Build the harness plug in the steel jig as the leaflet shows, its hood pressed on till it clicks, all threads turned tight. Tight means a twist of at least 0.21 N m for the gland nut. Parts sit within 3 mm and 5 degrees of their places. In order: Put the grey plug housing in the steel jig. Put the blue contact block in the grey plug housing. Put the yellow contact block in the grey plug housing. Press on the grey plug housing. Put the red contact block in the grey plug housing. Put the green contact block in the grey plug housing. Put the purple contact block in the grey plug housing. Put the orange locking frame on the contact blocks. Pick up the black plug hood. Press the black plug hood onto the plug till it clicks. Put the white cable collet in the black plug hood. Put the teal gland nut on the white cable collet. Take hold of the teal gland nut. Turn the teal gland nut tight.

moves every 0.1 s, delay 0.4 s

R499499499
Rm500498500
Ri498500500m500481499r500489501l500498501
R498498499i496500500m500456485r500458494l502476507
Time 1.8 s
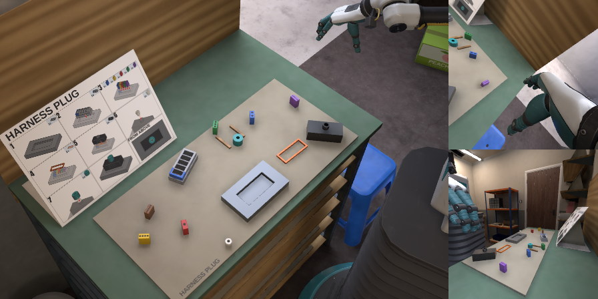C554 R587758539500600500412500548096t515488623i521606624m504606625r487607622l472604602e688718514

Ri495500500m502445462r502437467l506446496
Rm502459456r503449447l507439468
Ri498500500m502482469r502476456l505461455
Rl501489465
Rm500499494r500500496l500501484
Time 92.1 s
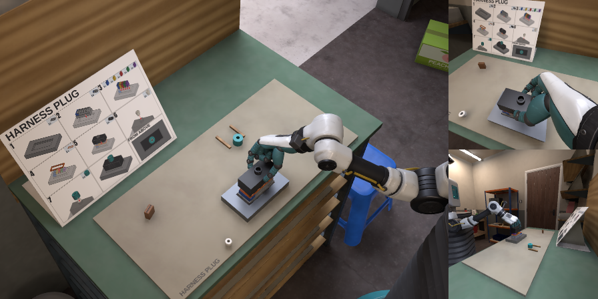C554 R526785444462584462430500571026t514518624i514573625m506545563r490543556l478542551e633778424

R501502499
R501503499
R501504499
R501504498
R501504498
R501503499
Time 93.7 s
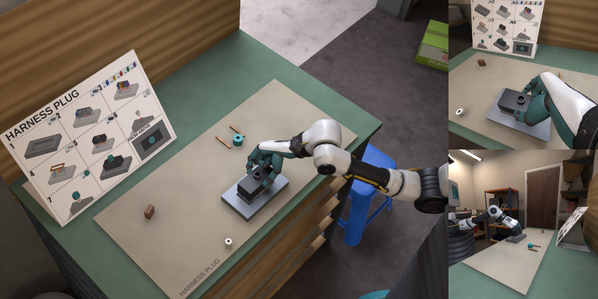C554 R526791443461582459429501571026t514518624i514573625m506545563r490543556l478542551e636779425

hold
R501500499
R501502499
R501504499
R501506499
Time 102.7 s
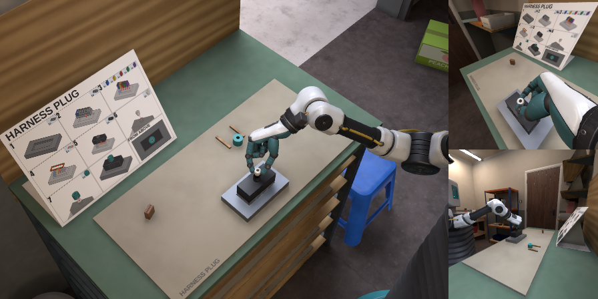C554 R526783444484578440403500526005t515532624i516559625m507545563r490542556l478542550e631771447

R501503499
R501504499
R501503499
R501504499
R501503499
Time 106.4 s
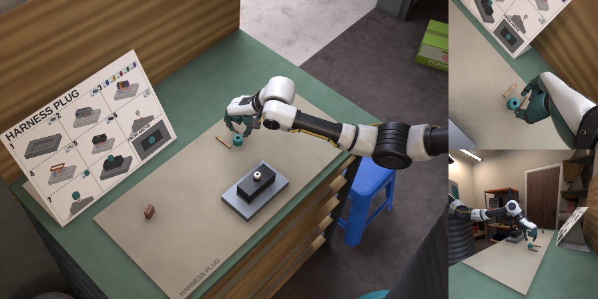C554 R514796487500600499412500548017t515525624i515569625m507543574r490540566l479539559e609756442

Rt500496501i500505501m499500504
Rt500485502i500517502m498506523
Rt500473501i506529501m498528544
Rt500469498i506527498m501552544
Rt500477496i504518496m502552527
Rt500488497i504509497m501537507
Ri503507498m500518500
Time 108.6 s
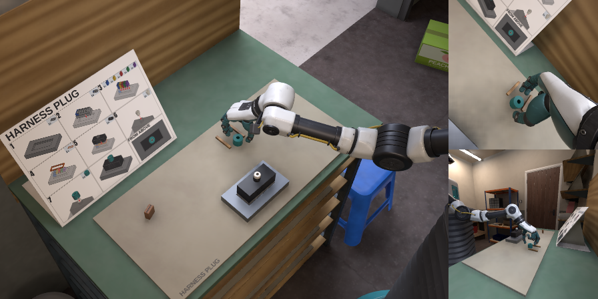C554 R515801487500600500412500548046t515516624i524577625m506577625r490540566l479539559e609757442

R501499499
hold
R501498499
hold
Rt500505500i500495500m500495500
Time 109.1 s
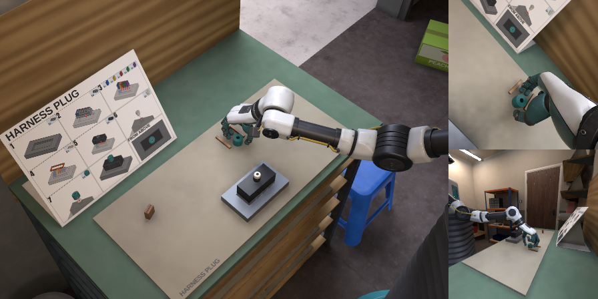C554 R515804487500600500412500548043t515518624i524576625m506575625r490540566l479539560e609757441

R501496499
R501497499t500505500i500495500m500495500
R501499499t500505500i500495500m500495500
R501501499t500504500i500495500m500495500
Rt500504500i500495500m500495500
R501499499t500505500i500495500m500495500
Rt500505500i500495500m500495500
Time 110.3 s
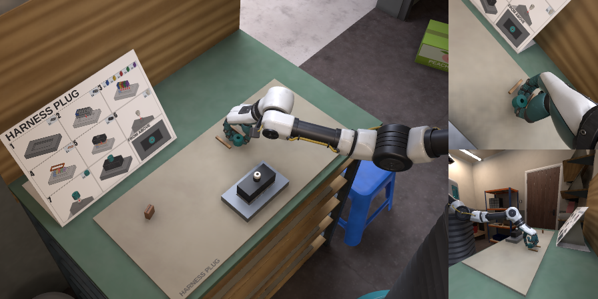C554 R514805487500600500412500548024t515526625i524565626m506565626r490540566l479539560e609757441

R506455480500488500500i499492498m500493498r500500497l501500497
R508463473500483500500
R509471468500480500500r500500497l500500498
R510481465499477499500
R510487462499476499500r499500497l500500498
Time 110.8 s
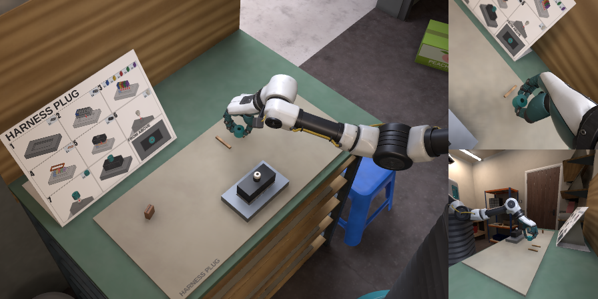C554 R515790484500600501410499543022t515528624i524565626m506565625r490540563l479539557e610757443

R511493461499475499500
R511497461499475500500r500501498l500501498
R511499462500475500500
R511500462500476500500
R510501464499478500500t502514497r499501499l500501499
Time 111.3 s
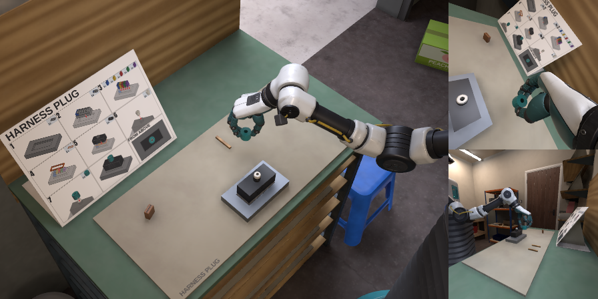C554 R519778469500600501401500511022t515527624i524565625m506564625r490540559l479539554e612760442

R509501468499480500500
R507503475500484499500
R505504482500488499500r500501499l500501500
R503503489499493500500
R503502494500496500500
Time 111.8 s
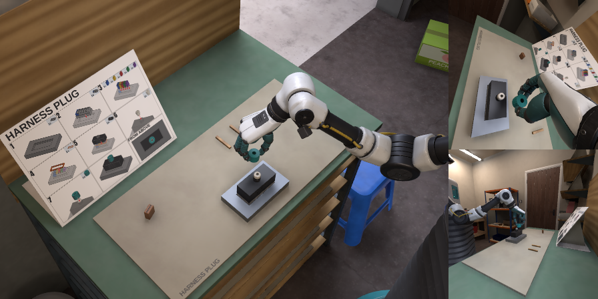C554 R524778451499600500405499470022t515527624i524565625m506564625r490541557l479541552e614763438

R502500497500498500500
hold
hold
hold
R500499499
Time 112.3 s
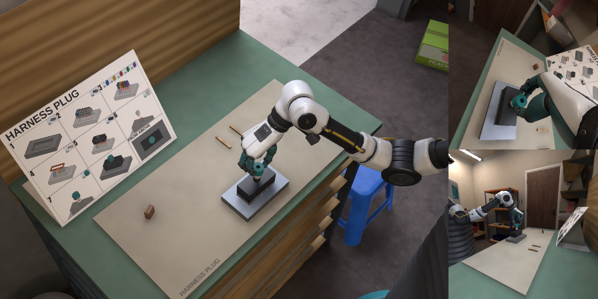C554 R526780443500600500412500453022t515527625i524565626m506564625r490542556l478542551e614764436

R500500499500500499500
R500502499
R500503499
R501504499
R501504499
R501504499
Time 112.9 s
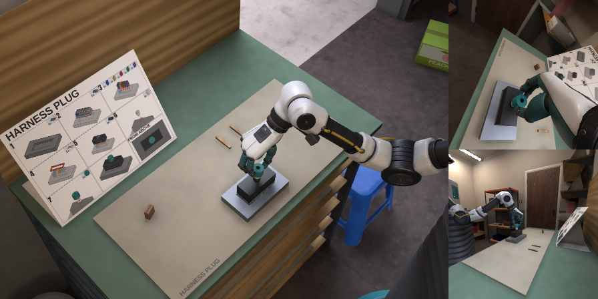C554 R526780443501600500412501452022t515527625i524565626m506564625r490542556l478542551e614764436

R501503499
R501503498
R501503498
R501504499
R501503499
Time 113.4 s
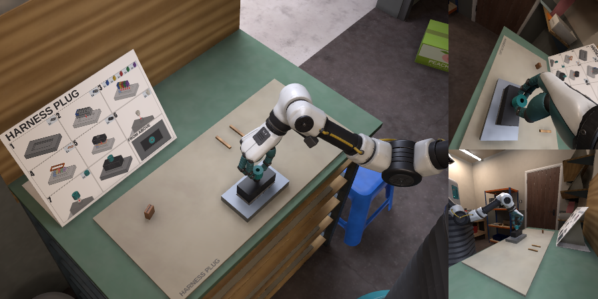C554 R526783443501600500412501452022t515527625i524565626m506564625r490542556l478542551e615765435

R501502499
hold
hold
R501498499500510501500
R501497500500522502500
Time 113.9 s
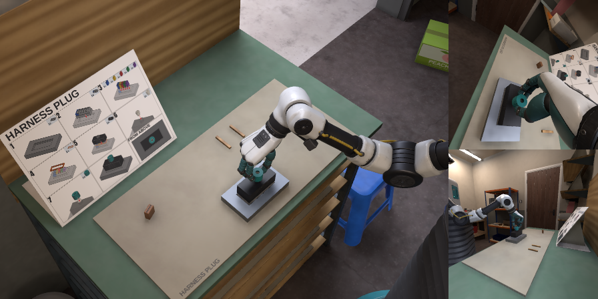C554 R525786443501600500412501452022t515527625i524565625m506564625r490542556l478542551e615765435

R502497499500538501500
R502497499500549501500
R502498498501556500500
R501498499501558500500
R501498499501558500500
R502498499501559500500
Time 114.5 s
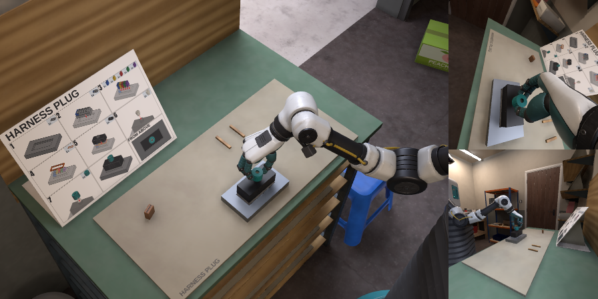C554 R526785443500600499403499477022t515527625i524565626m507564625r490542556l478542551e618769430

R502498499501561500500
R502498500502561500500
R502498500501560499500
R502498499501558499500
R502498499500554500500
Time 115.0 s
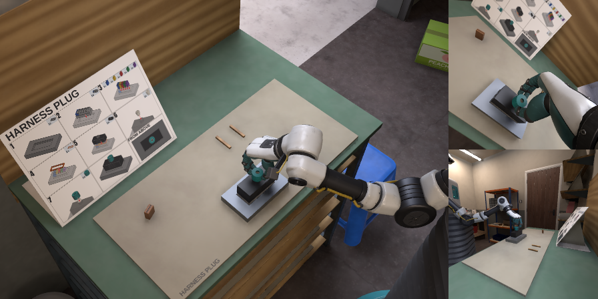C554 R526785443499600499420500560022t515527625i524565626m507564625r490542556l478542551e616769409

R501498499499549500500
R501498499499534500500
R502498499500517500500
hold
hold
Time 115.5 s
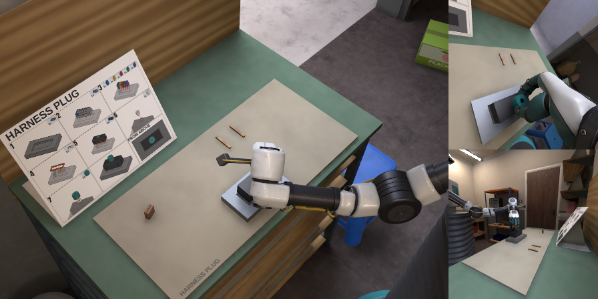C554 R526786443500600501518499598022t515527625i524565626m507564625r490542556l478542551e600753406

hold
R501498499500494500500t501510498i499495499m500496499
R501498499500487500500t500502500i500499500m500499500
R502498499501472500500t500498500i500502500m500502500
R502498499501459500500t499497500i500503500m500504500
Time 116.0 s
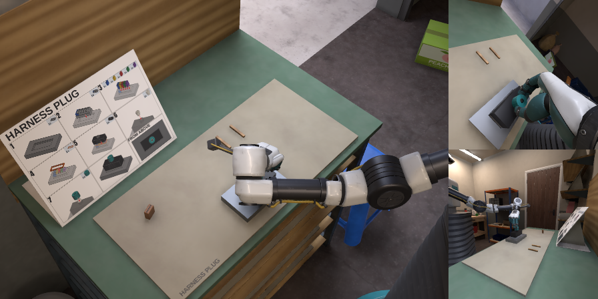C554 R526785443500600500548500588022t515527625i524565626m507564625r490542556l478542551e594743408

R502498499501450500500t499494500i500507500m500507500r500500501l500500501
R501498499501447500500t499494499i500507500m500507500r500500503l501498503
R500499499501446500500t500497500i500505500r500499503l501497504
R500499500500446500500i500501500r500498507l500499504
R500499500500445500500t500501500l500500503
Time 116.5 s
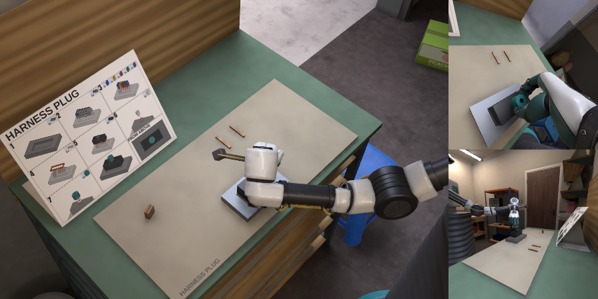C554 R526786443500600500523499597026t516525625i524566626m507565625r490542556l478542551e601754405

R500498499500445500500r500500504l500500503
R500498499500445500500r500500502
R500498499500445500500r500500502
R501498500499445500500l501500501
R501498500499445500500l501500501
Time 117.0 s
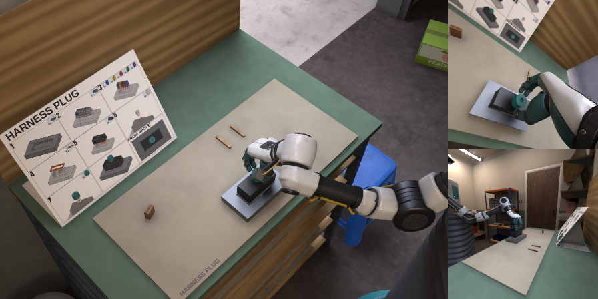C554 R526786443500600500430500572038t515520625i524573626m507573625r490540563l478540556e615768408

R500498500499445500500
R500498499499445500500l500500501
R501497498499445500500
R501497498499446500500
R501498498499448499500
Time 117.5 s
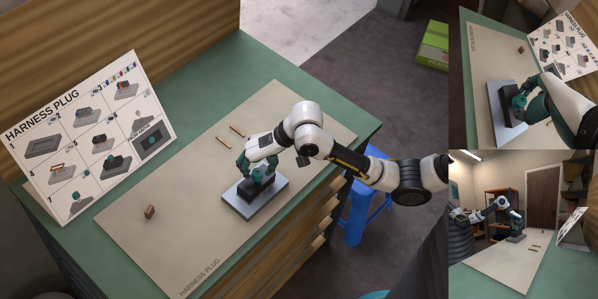C554 R526785443499600501401499486037t515521625i524573626m507573625r490540566l479539558e619770428

R501497498499451499500
R502497498499458499500
R502497498500467500500
R501498499501475500500
R500498499501479500500
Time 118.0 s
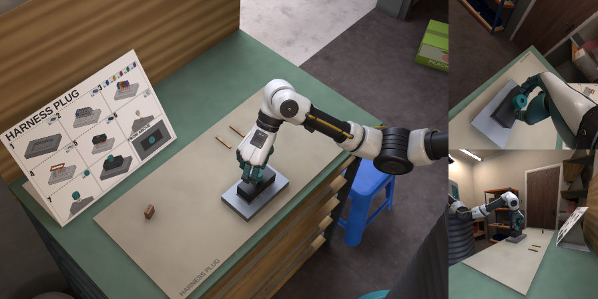C554 R526786443499600500452500412037t515521625i524573626m507573625r490540566l478539559e607756440

R501498500501484500500
R502498499500491500500
hold
hold
hold
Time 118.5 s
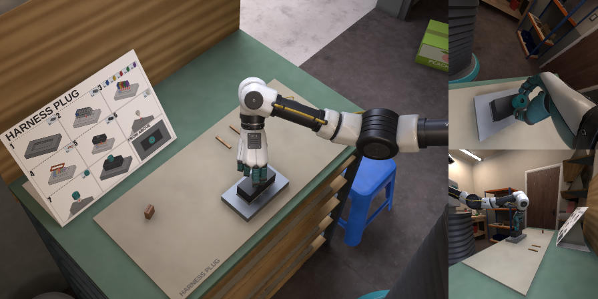C554 R525786443500600500506500400037t515521625i524573626m507573625r490540566l478539559e593736437

hold
hold
R502497498
hold
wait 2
R503499499501502500500t500506500i500493500m500495500
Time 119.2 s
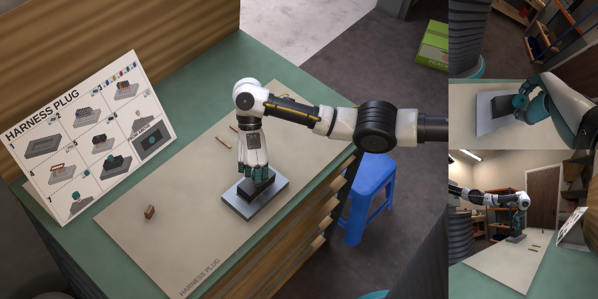C554 R525786443500600499514499401037t515521625i524573626m507573625r490540566l478539559e590730436

R503499499501504500500
R503499499500505501500i500493500m500495500
R502498498500505501500t500505500i500493500m500495500
R502498498500505500500t500505500i499498500m500495500
R502498498500507500500t500500499i499499499m500494500
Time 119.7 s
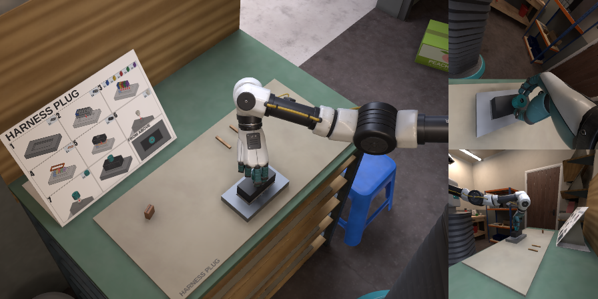C554 R526786443500600500512500401032t515523625i524569626m507570625r490540566l478539559e591732436

R502498499500515500500t501505498i499495498m500498499
R503499499500525500500t501511497i499492498m499497498r500500498l501500498
R502498500499536500500t502516496i499491498m499496497r500500497
R502498500499543501500t503516496m499494497l501500497
R501498500499549501500r500500497
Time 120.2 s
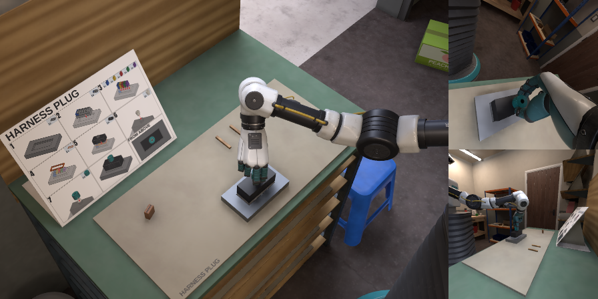C554 R526786443500600500501500400025t514525625i524565626m507565626r490540566l478539559e594738437

R501498500500554500500i499491498r500500497l500500498
R501498500500556500500r500500497l500500498
R502499499500557500500
R502499499500558500500t503514497r500500497l500501498
R502499499501557499500
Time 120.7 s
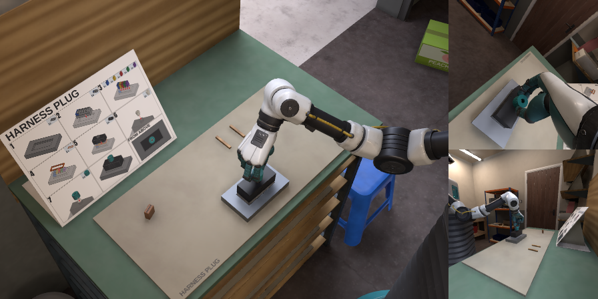C554 R526786443499600499437499422022t514528624i524564626m506565625r490540562l479540556e609758440

R501499499501548499500i497490497r500501497l500501498
R501499498501534499500
R501499498501524500500
R501499499501519500500r500501499l500501499
R502499499501519499500
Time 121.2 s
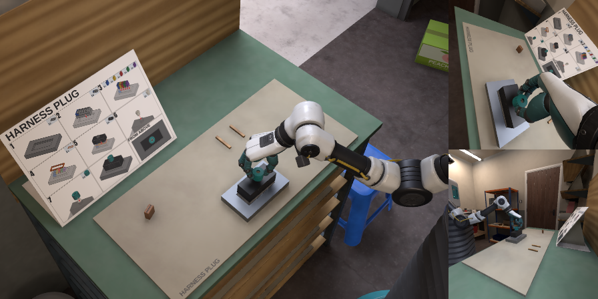C554 R526785443499600499400499499022t515528624i525564626m506565625r490540559l478540553e619771425

R502499499501519499500
R502499498500528499500r499501499l500500499
R502500499500542500500
R502499498501544500500
R502499498501533500500
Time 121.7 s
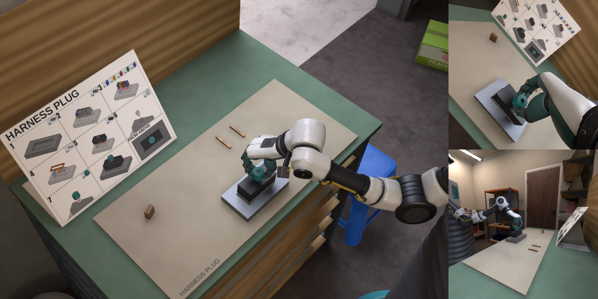C554 R526785443499600500412499547022t515528624i524564626m506565625r490542557l478542551e618771413

R502499499500523499500
R502499500500520500500
R502499500500519500500t500514496m501495499r500501500
R502499499500519499500
R502499499500528499500
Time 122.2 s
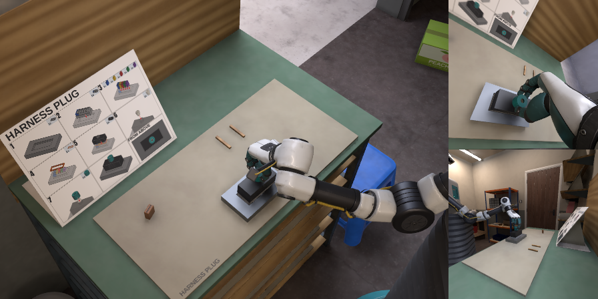C554 R526785443499600501452499588022t515528624i524564626m506565625r490542556l478542551e613766405

R502500498500542499500
R501500498499549500500
R501500498499548500500
R501499499499535500500
hold
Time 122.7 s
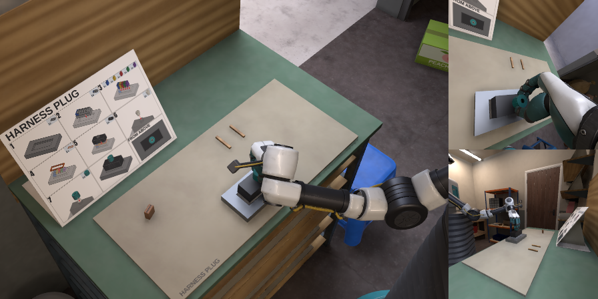C554 R527785443500600501485499599022t515527624i524564626m507565625r490543556l478542551e607760404

R502499499500505500500
hold
R502499499
R502499499499499500500
Rt502512497i499493498m500497498
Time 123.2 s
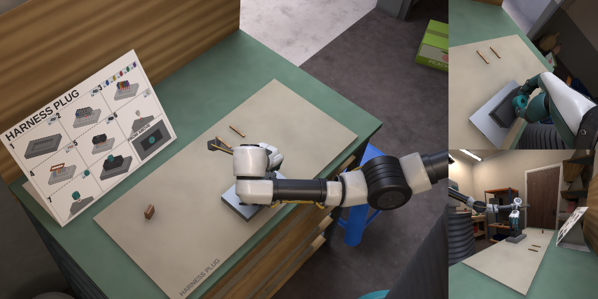C554 R526786443500600500547500588022t514527624i524563626m507564625r490543556l478542551e594744408

R502499500500495500500t501505499i500497499m500499499
R502499500500488500500t500499500i500501500m500501500
R502499499500473500500t499497500i500504500m500503501
R502499499501458500500t499496500i499505500m500506501
R502498500501449500500t499494499i500511499m500508500r500500503l500499501
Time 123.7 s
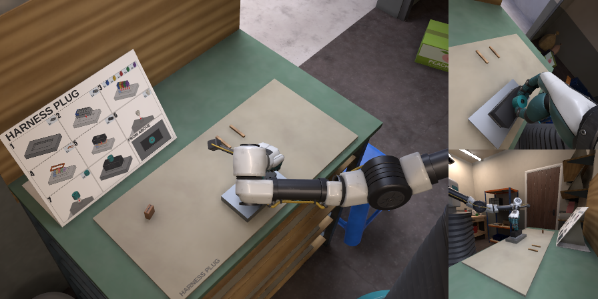C554 R527786442500600500547500588023t514526624i524563626m507564625r490543556l478542551e594744408

R501498500501445501500t500497500i499510499r500500504l501498506
R500498500500445501500t501499500i500505500r500496505l501499504
R499498499500445501500t501501500i500499500r500498506l501499503
R499497499501445501500r500500503l501498503
R500498499501445501500r500501503
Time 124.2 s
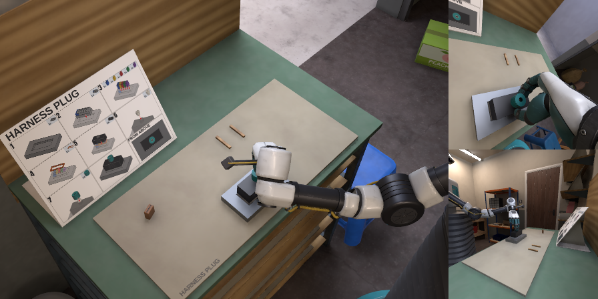C554 R527786443501600500499500600034t514521624i524569626m507570626r490543556l478541551e604758405

R501498500500445500500r500500502
R500498500500445500500r500499502l500500501
R500498500500445500500l500501501
R500498499499445500500
R500497499499445500500r500500501l500501501
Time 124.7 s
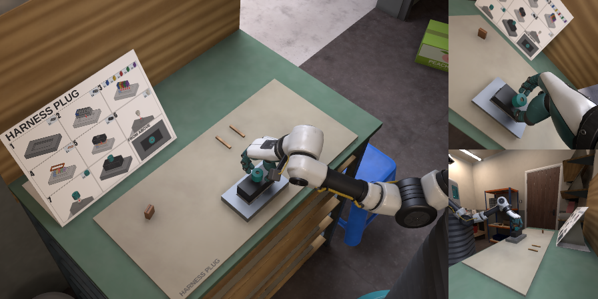C554 R526786443500600501413500550038t515520624i524573625m507573625r490541564l479538558e617770410

R500497499499445500500
R501497499499445500500
R501497498499445500500
R501497498499448500500
R501497498499450500500
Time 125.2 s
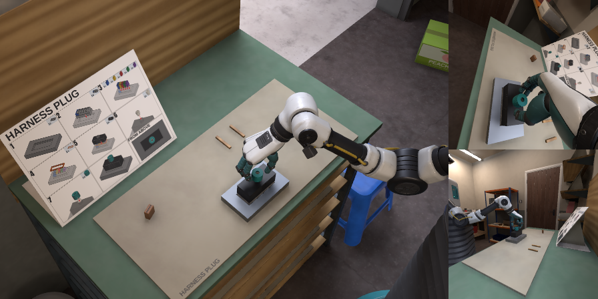C554 R526786443500600501405500468038t515520624i524573625m507573625r490540566l479539559e618768431

R501497498499457499500
R501498498500466500500
R501498499501474500500
R501498499501478500500
R501497499501485500500
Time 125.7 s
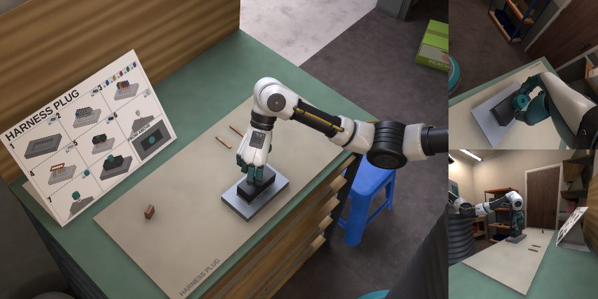C554 R526786443499600500475500403038t515520624i524573625m507573625r490540566l478539559e603752440

hold
hold
hold
hold
R502498499500502500500t500504500i500496500m500495500
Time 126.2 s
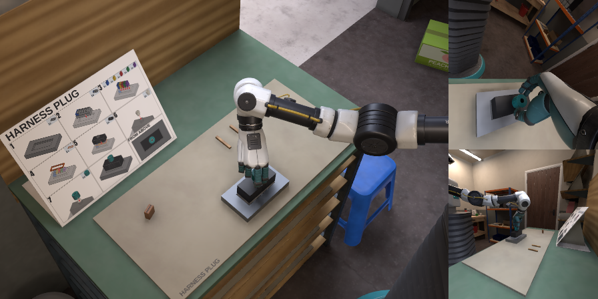C554 R526786443500600500514500401038t515520624i524573625m507573625r490540566l478539559e591732436

R501497499500504500500
R502497499500506500500t500504500i500496500m500495500
R502498499500506500500t500504500i500496500m500495500
R502499499500505500500i500496500m500495500
R502498499500507500500t500504500i500496500m500495500
R502498499500515500500t500499500i499500500m500499500
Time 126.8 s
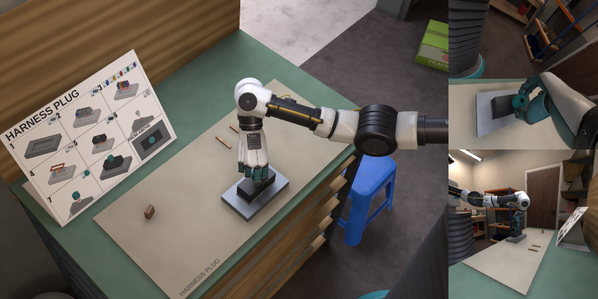C554 R525786443500600500510500401031t515524624i524569625m507569625r490540566l478539559e592733436

R503498499499525500500t501505499i499499500m499498499r500500499
R502498499499536501500t502511498i499496499m499495498r500500497l501501498
R502498500499543501500t502514496i500494498m499493497
R501499500500549500500m500492497r500500497l501500497
R501499500500553500500t502513497i499493499m500491497r500500497l500500498
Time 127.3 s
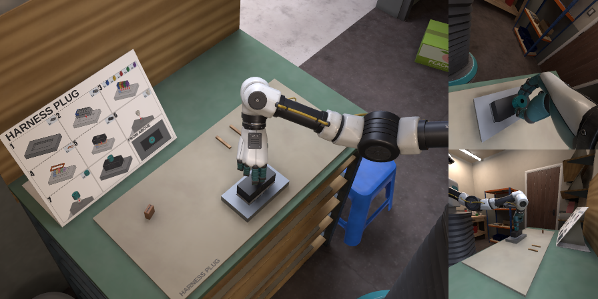C554 R526786443500600500497500400025t514526624i524566625m507566626r490540566l478539559e596741438

R501499499500557500500l500500498
R502499499500558500500t501512497i499493498r500500497l500500498
R502499499500558500500l501501498
R502499499500557500500i499493498r500501497l500501498
R502499499501557500500
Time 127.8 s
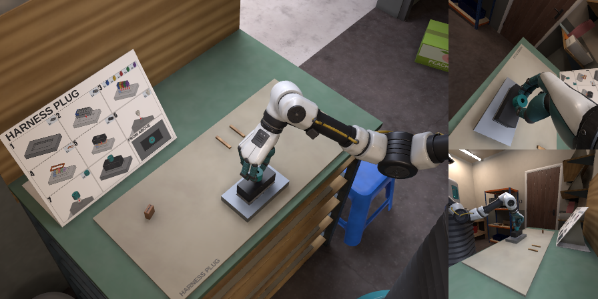C554 R526786443499600500424499436023t515528624i524566625m506566626r490540562l479540556e612761439

R502500499501557499500t501513497r500501497l500500498
R501500498501557499500
R502500498501558499500
R502500498501557499500r499501499l500501499
R503500499501557499500
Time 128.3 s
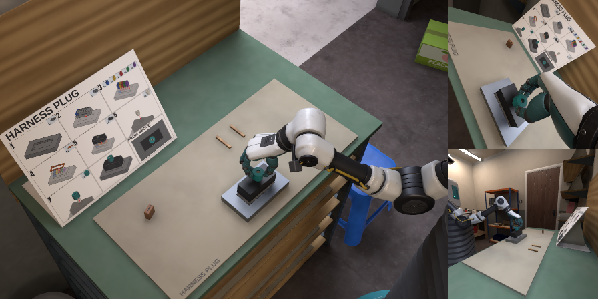C554 R526785443498600499404499528023t515527624i524565625m506566626r490541558l478541553e619771420

R503500499500558499500
R502500498500558499500
R502500498500554498500
R501500498499548499500
R502499499499534499500
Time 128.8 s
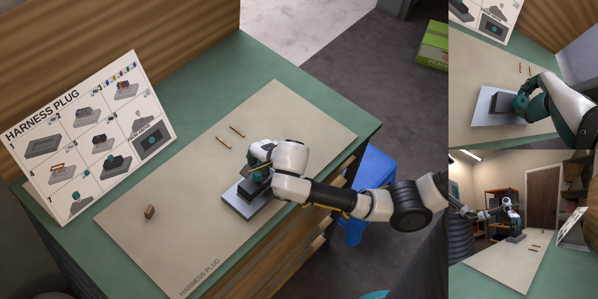C554 R526785443499600500461499592023t515527624i524565625m506566626r490542556l478541551e611764405

R503499499499517499500
R503499499t501512497i499496499m500494498r500501499
R503499499500501500500t501514497m500493498
R502499499t501514496i499495499m500493497
Rm499493497
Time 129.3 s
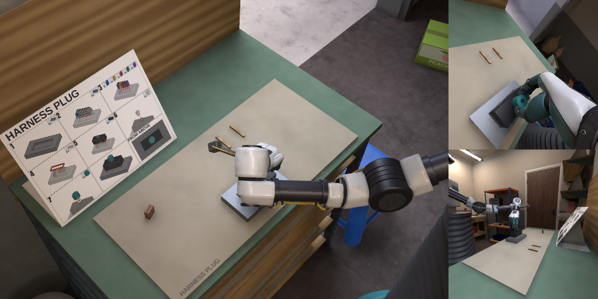C554 R526786443500600500546500589023t515526624i524564625m506565626r489542556l478542551e595745407

hold
R502499499499498500500t500510498i500497499m499495498
R502499499499493499500t500503500i500499500m500499500
R502499499500486499500t500499500i500502500m501502500
R502499499500470500500t500497500i500504500m501504500
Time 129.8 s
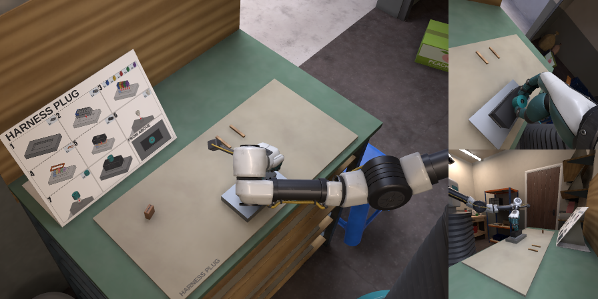C554 R526786443500600501548500588023t515526624i523564625m506564625r490543556l478542551e594744408

R502499500500456500500t499496500i500506500m501507500r500500501
R502499500501447500500t500495500i500507500m500507500r500499502l500499501
R501498499501446500500t500498500r500498506l501498505
R500498499501445501500i500502500m499502500r500499504l500499504
R499498500500445501500r500499506l501498504
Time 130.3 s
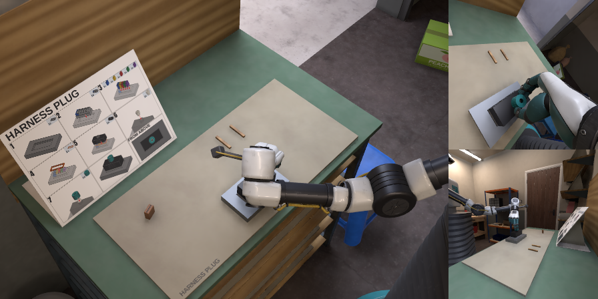C554 R527786443500600500522500598029t515523625i524567625m507567625r490543556l478542551e598750406

R500499500500446500500r500499505l501498503
R500498499500446500500l501499503
R500498499500445500500r500500502
R500498500500445500500r500500501
R500498500499445500500r500500501l500501501
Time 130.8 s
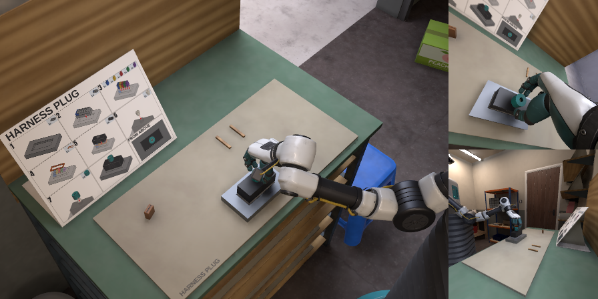C554 R526786443500600500434500575037t515521625i524573625m506573625r490541562l478539556e614767406

R500498499499445500500
R500498499499445500500
R501498498499445500500
R501497498498445500500
R501497498498445500500
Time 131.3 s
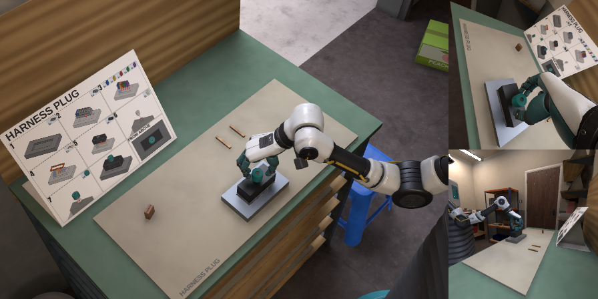C554 R526786443500600501400500492037t515521625i524573625m506573625r490540566l479539559e619771424

R501497498499448500500
R501497498499452499500
R501497497500459499500
R501497498500469500500
R501498499501476500500
